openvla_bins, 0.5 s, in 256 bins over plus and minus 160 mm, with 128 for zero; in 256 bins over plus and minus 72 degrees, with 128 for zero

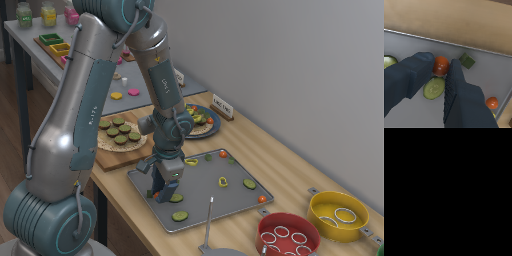R -86 163 1310, -18 74 65, -43 -65 63, 18. Base. Camera 868, 9 -85 -52

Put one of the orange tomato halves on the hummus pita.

109 65 169 128 126 126 44 128 128 128
